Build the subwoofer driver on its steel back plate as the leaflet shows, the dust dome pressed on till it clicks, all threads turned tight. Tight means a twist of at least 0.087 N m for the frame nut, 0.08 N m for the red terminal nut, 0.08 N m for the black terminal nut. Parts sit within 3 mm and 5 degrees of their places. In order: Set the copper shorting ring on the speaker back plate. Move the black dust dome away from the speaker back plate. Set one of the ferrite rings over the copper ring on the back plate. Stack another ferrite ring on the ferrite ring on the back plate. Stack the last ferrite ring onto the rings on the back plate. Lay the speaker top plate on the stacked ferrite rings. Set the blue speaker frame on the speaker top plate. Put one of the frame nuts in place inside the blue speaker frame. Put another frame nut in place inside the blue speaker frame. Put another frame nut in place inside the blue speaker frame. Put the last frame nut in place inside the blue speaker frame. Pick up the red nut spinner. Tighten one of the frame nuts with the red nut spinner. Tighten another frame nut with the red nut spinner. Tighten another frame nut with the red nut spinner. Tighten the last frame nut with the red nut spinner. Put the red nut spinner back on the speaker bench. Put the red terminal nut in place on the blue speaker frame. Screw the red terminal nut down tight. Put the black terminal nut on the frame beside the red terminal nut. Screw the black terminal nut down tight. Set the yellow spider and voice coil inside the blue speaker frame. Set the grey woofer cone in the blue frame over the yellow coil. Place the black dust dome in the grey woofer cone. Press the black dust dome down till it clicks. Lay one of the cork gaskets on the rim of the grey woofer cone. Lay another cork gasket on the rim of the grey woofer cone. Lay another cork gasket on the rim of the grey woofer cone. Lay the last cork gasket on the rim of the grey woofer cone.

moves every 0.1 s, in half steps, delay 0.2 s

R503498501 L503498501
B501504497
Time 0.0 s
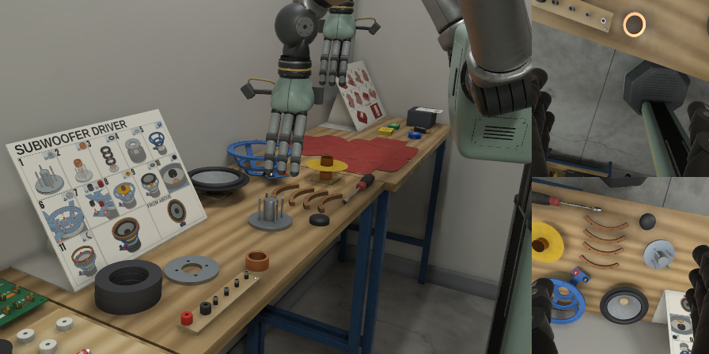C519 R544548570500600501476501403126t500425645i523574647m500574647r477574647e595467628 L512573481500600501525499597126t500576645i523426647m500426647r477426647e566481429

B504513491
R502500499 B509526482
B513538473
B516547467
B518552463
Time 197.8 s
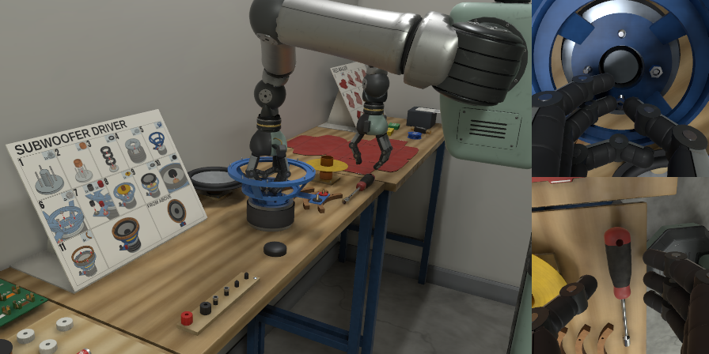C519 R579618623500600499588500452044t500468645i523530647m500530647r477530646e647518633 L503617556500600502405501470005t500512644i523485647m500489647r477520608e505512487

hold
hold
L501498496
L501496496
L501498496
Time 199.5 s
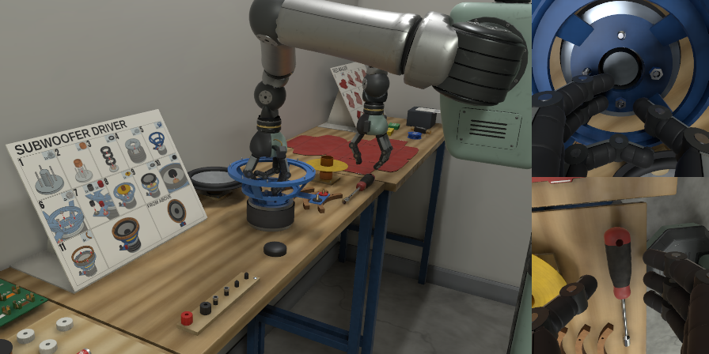C519 R579618623500600499588500452044t500468645i523530647m500530647r477530646e647518633 L503617555500600502405501470021t500520645i523485647m500481647r477520608e505512487

hold
hold
L501474497
L501450497
L501438497
L503436495
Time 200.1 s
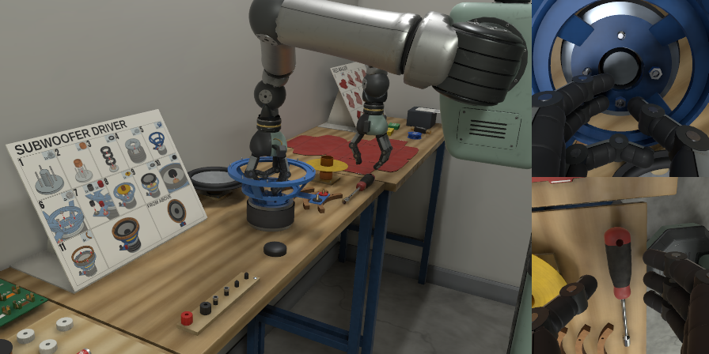C519 R579618623500600499588500452044t500468645i523530647m500530647r477530646e647518633 L503613556500600502405501470017t500516645i523485647m500482647r477520608e505509486

L501438491
L498442482
L492452452500502500500
L485464418499504498500e480466429
L481478394499506498500
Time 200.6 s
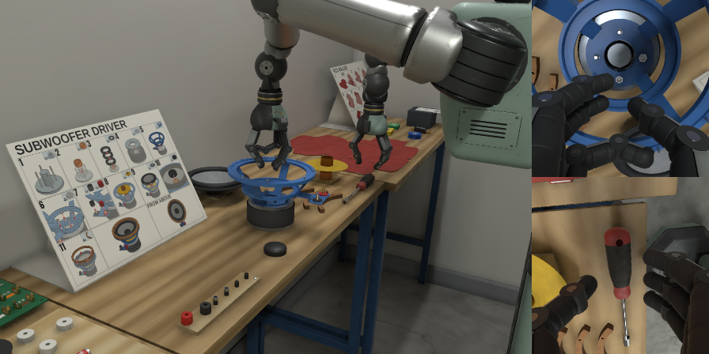C519 R579618623500600499588500452044t500468645i523530647m500530647r477530646e647518633 L503597553500600502404501471017t500516645i523485647m500482647r477520608e504499479

L481486380499508498500
L480494378499510498500
L480500378497510499500
L481506380497510499500e493500397
L481508382499510498500e501500396
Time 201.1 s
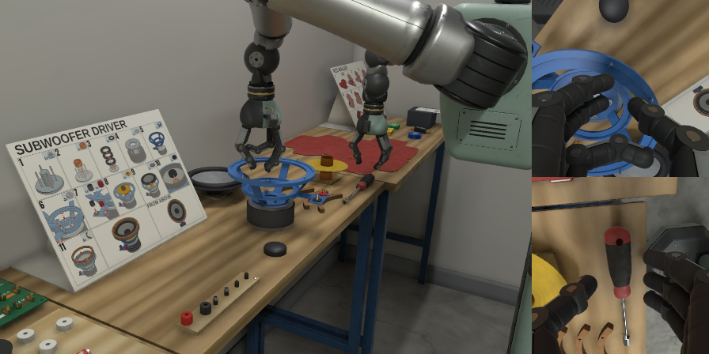C519 R579617623500600499588500452044t500468645i523530647m500530647r477530646e647519633 L497593523501600502403502478017t500516645i523485647m500482647r477520608e498495449

L481510382499510498500
L481516380499510498500
L481522380499510498500
L482526384499510498500e522524408
L481534386497508499500e525526411
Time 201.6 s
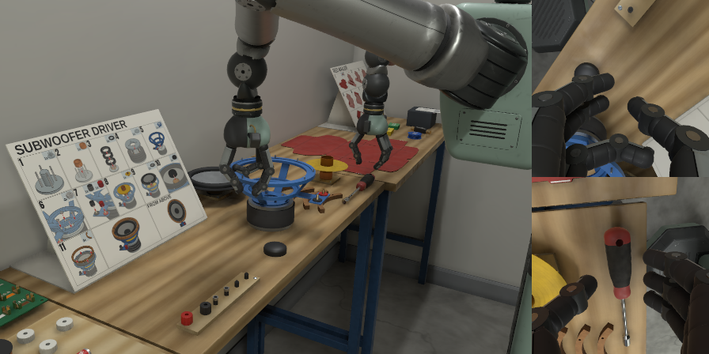C519 R579618623500600499588500452044t500468645i523530647m500530647r477530646e647519633 L491597490503600501401503487017t500516645i523485647m500482647r477520608e500498418

L483544392497508499500e526534420
L485558406499508498500e523540435
L488568426500506500500e516548453
L494566458e503550478
L499556484e494542496
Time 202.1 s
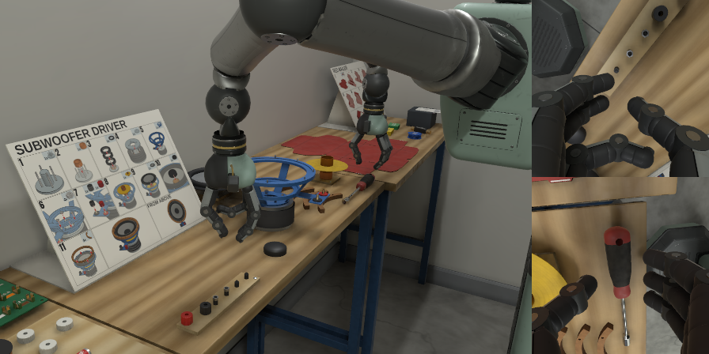C519 R579618623500600499588500452044t500468645i523530647m500530647r477530646e647519633 L486609462504600501400504495017t500516645i523485647m500482647r477520608e507509397

L501530497e493526504
Le497514503
hold
L502498499
hold
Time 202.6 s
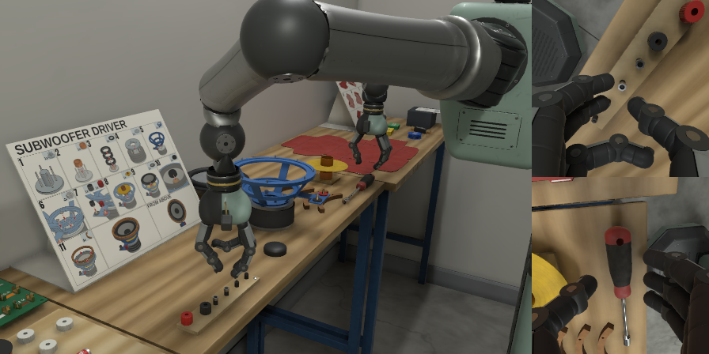C519 R579618623500600499588500452044t500468645i523530647m500530647r477530646e647519633 L485620458504600500400504495017t500516645i523485647m500482647r477520608e506515396

hold
hold
hold
L503498501
hold
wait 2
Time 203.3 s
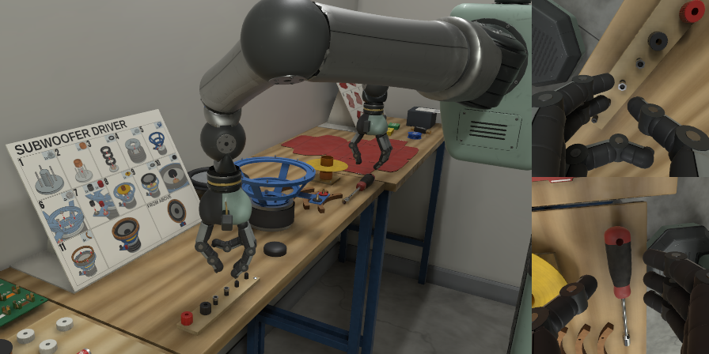C519 R579618623500600499588500452044t500468645i523530647m500530647r477530646e647519633 L485619458503600500400503495017t500516645i523485647m500482647r477520608e506515396

L502520499500502500500
L502538499
L500540500500502500500e491524510
L500536500e494532506
L502528499
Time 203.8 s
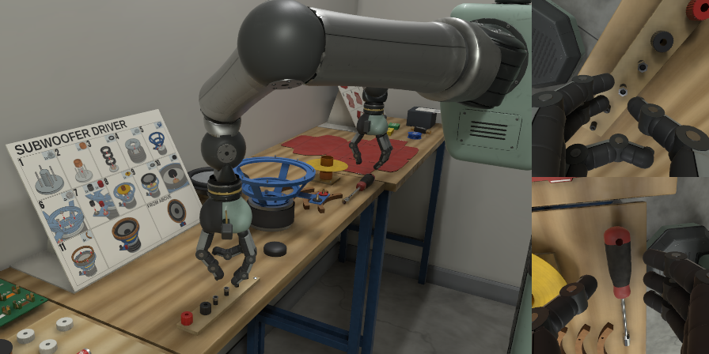C519 R579617623500600499588500452044t500468645i523530647m500530647r477530646e647518633 L485626458504600500400504497017t500516645i523485647m500482647r477520608e505519398

L504520499
L502510499
hold
hold
hold
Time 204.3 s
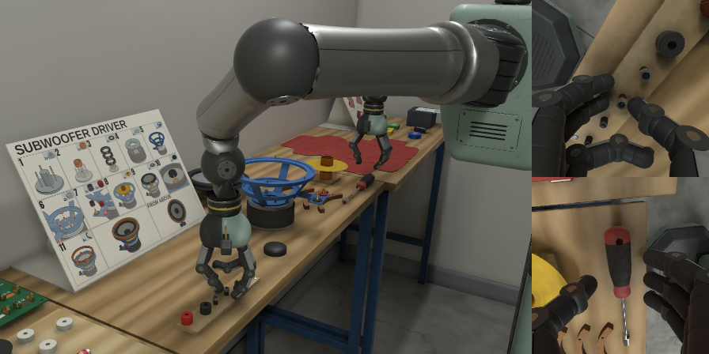C519 R579618623500600499588500452044t500468645i523530647m500530647r477530646e647519633 L485631458504600500400504497017t500516645i523485647m500482647r477520608e504522399

L501498497
L501496496
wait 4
L502500499
hold
hold
L502498499
hold
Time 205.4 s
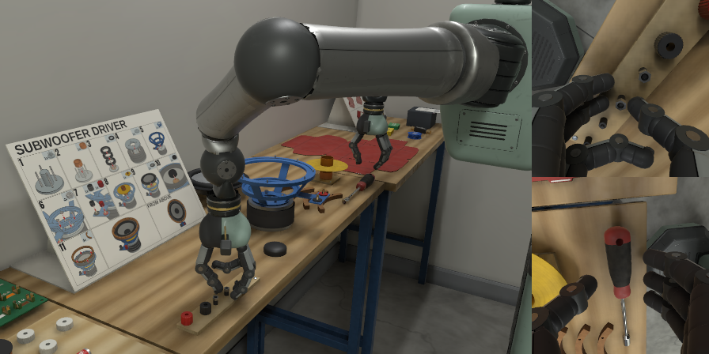C519 R579618623500600499588500452044t500468645i523530647m500530647r477530646e647519633 L485631458504600500400504497017t500516645i523485647m500482647r477520608e504522398

Lt500494500m500508500
Lt500495500
Lm500507500
Lt500497499m500504500
Lt500495499m500505499
Lt500494498m500507498
Lt500493497m500509497
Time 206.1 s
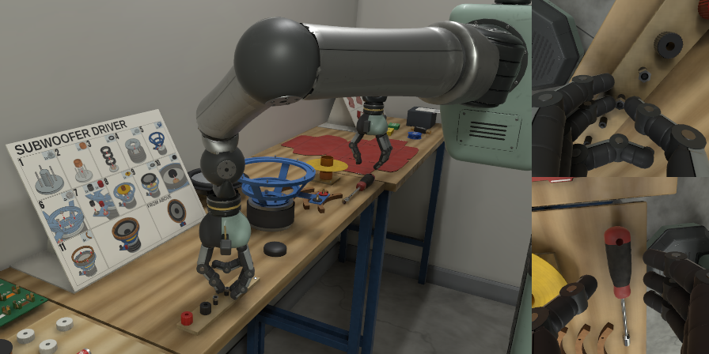C519 R579618623500600499588500452044t500468645i523530647m500530647r477530646e647519633 L485631458503600500400503497007t500513645i523485647m500488647r477520608e504522398

Lt500493497m500510497
Lt500492496m500512495
Lm500513495
hold
hold
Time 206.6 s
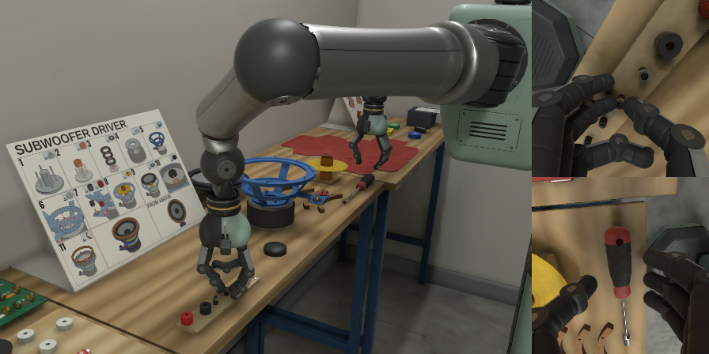C519 R579618623500600499588500452044t500468645i523530647m500530647r477530646e647519633 L485631458503600500400503497005t500512645i523485647m500489647r477520608e504522398

L502496499
hold
L502496499
hold
hold
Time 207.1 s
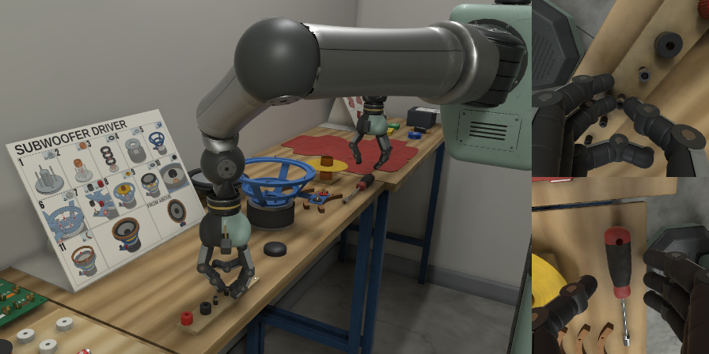C519 R579618623500600499588500452044t500468645i523530647m500530647r477530646e647519633 L485630458504600500400504497005t500512645i523485647m500489647r477520608e504522398

hold
L501492497
L502482499500502500500
L504462505500504500500
L506444513500508500500
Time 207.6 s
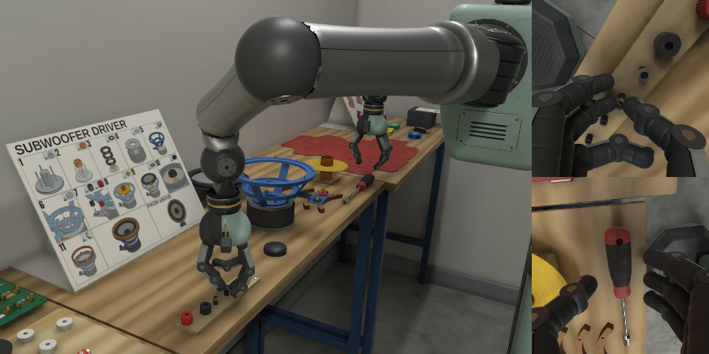C519 R579618623500600499588500452044t500468645i523530647m500530647r477530646e647519633 L485629458503600500400503497005t500512645i523485647m500489648r477520608e505521398

L513430538502518499500
L519424563502526499500
L526428582501532502500e472456562
L529436592501536502500e471450575
L529446593500540500500e474440587
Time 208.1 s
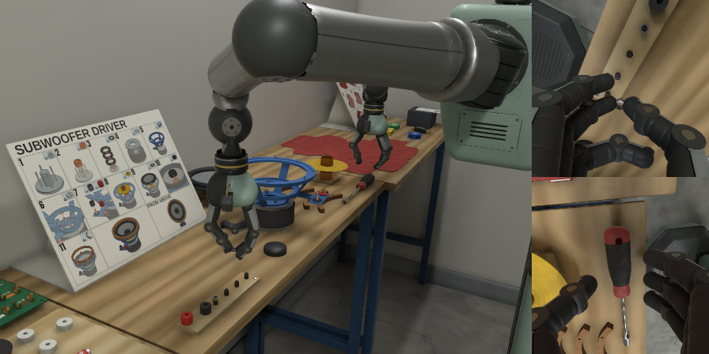C519 R579617623500600499588500452044t500468645i523530647m500530647r477530646e647519633 L489610472503600501401503517005t500512645i523485647m500489648r477520608e502513404

L530452595500542500500e479446594
L531456599502546499500e484456596
L532460601502546499500
L533464603503546501500
L533468605503548501500
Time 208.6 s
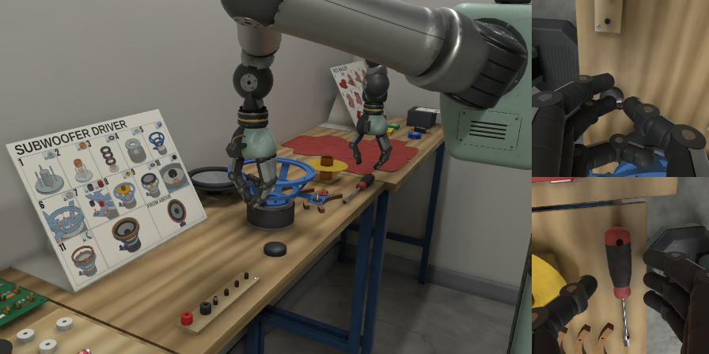C519 R579618623500600499588500452044t500468645i523530647m500530647r477530646e647519633 L497597499503600500416502555005t500512645i523485647m500489648r477520608e497500430

L533476603503544501500e507476603
L533480605502542499500
L534484607502542499500
L533494605503538501500
L532510601503534501500
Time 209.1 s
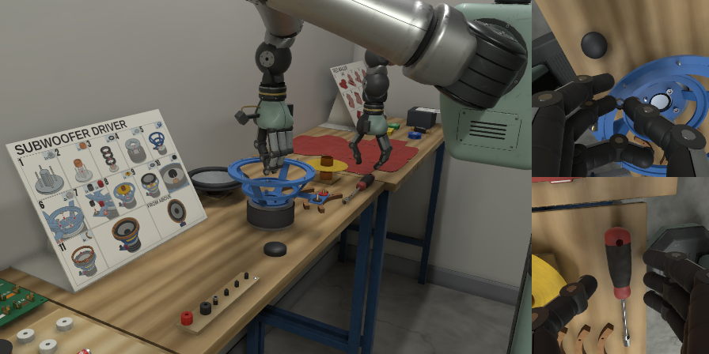C519 R579618623500600499588500452044t500468645i523530647m500530647r477530646e647519633 L507591529502600500447501585005t500512645i523485647m500489648r477520608e500494459

L529524593503530501500
L522544564503522501500
L512560534501514502500
L503566509502506499500
L501564497502502499500
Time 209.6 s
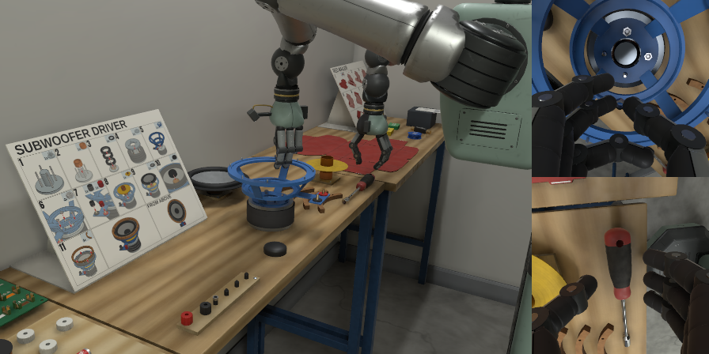C519 R580618623500600499588500452044t500468645i523530647m500530647r477530646e647519633 L513601551501600500470500595005t500512645i523485647m500489648r477520608e505500482

L500560494
L501546497
L501526497
hold
L501500497
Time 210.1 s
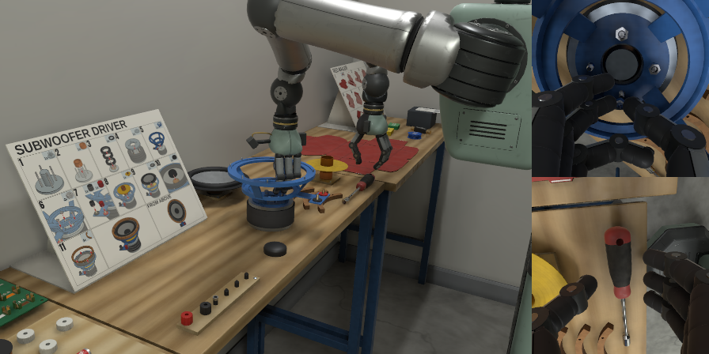C519 R579618623500600499588500452044t500468645i523530647m500530647r477530646e647519633 L513615551501600501471500596005t500512645i523485647m500489648r477520608e504509484

hold
hold
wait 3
L501496496
hold
L501498496
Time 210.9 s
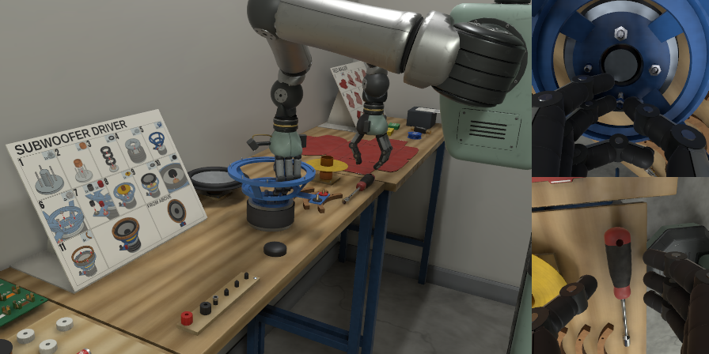C519 R579618623500600499588500452044t500468645i523530647m500530647r477530646e647519633 L513615551501600501471499596005t500512645i523485647m500489648r477520608e504509484

hold
hold
L501504497
L500508500
L500508500
L501504497
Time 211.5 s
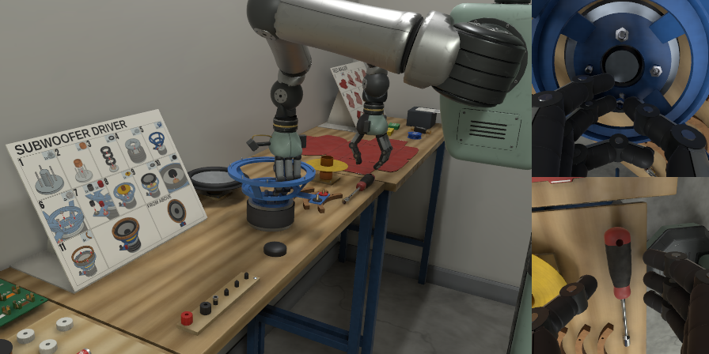C519 R579618623500600499588500452044t500468645i523530647m500530647r477530646e647519633 L513616551501600501471499596005t500512645i523485647m500489648r477520608e504509484

L501502496
hold
hold
hold
Lt500509500m500492500
Lt500513499m500493499
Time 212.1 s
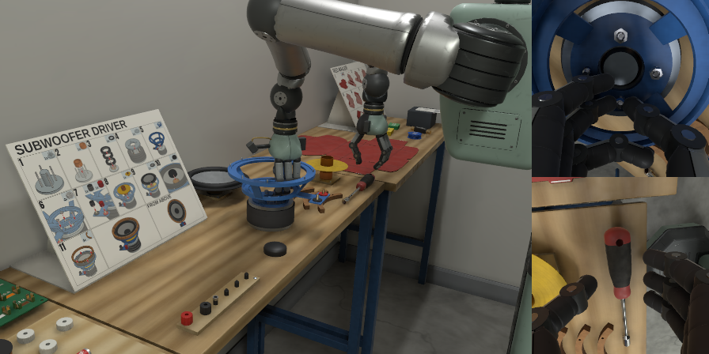C519 R579618623500600499588500452044t500468645i523530647m500530647r477530646e647519633 L513617551501600501471499596005t500512645i523485647m500489648r477520608e504510484

hold
Lt500506500m500495500
Lt500499501m500498500
Lt500494501m500500501
Lt500489501m500501500
Lt500494501
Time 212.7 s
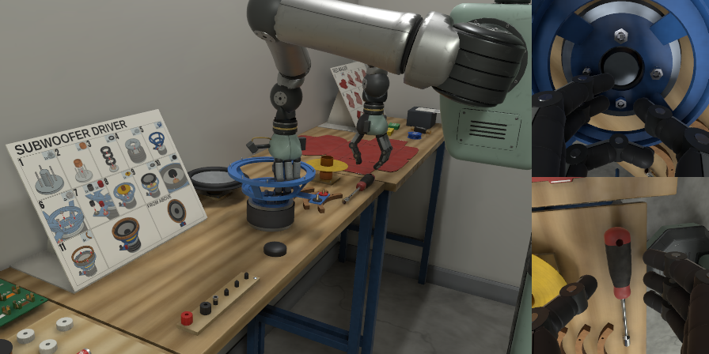C519 R579618623500600499588500452044t500468645i523530647m500530647r477530646e647519633 L513617551501600501471499596022t500521644i523485647m500481647r477520608e504510484

Lt500499500
Lt500503500
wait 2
Ri500501500r500501500
Rt500494502i500511502m500507501r500511502
Rt500479504i500530502m500521503r500534502
Rt500464502i500550496m500532502r500553494
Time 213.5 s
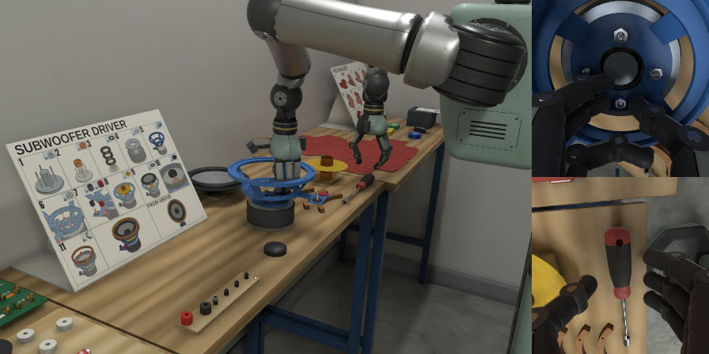C519 R579618623500600499588500452044t500468645i523530647m500530647r477530647e647519633 L513617551501600501471499596017t500517645i523485647m500482647r477520608e504510484

Rt500465499i500557484m500533499r500560481
Rt500471496i500538486m500526497r500537485
Rt500484496i500520489m500515497r500519488
Ri500511492r500509493
Ri500509493
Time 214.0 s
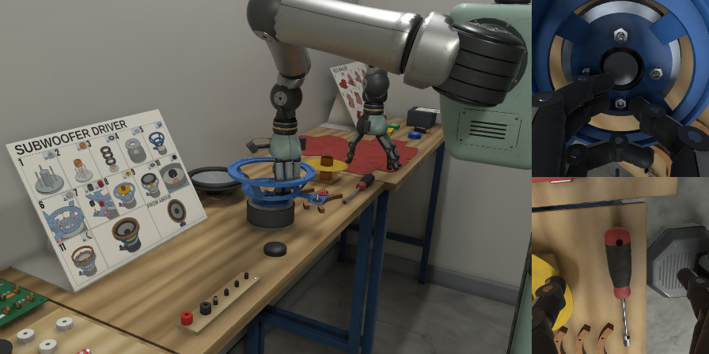C519 R579618623500600499588500452123t500430647i523592637m500570648r477596635e647519633 L513617551501600501471499596018t500517645i523485647m500482647r477520608e504510484

Rt500500499m500499499 L501494497
Rt500504500m500495500 L501474497
Rt500507500m500492500 L501454497
Rt500510500m500491500 L501442497
Rt500511500m500490500 L501440496
